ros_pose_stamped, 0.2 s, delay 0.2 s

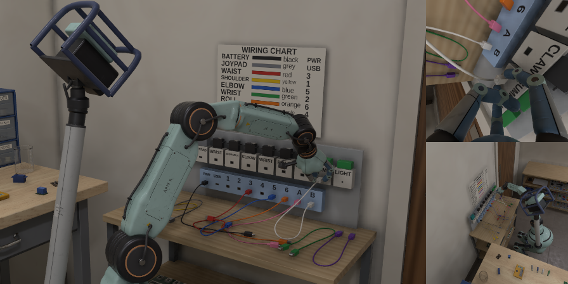R 613 -247 168, 65 -1 -76, 76 -3 65, 33, tips 0 28 103, 20 11 146, -20 12 146. Base. Camera -941 -800 652, 83 51 -22, 53 -85 1
pose: {position: {x: 0.6134, y: -0.2472, z: 0.1680}, orientation: {x: 0.675, y: 0.652, z: 0.242, w: 0.244}}
gripper: {position: 0.0333}
thumb: {thumb_x: 0.0000, thumb_y: 0.0282, thumb_z: 0.1025}
index: {index_x: 0.0199, index_y: 0.0113, index_z: 0.1464}
middle: {middle_x: -0.0198, middle_y: 0.0116, middle_z: 0.1464}
base: {forward: 0.0000, left: 0.0000, turn_left: 0.000}

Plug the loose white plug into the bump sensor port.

pose: {position: {x: 0.5995, y: -0.2487, z: 0.1646}, orientation: {x: 0.688, y: 0.672, z: 0.204, w: 0.183}}
gripper: {position: 0.0335}
thumb: {thumb_x: 0.0000, thumb_y: 0.0282, thumb_z: 0.1022}
index: {index_x: 0.0200, index_y: 0.0108, index_z: 0.1460}
middle: {middle_x: -0.0200, middle_y: 0.0111, middle_z: 0.1461}
base: {forward: -0.0001, left: 0.0001, turn_left: 0.000}
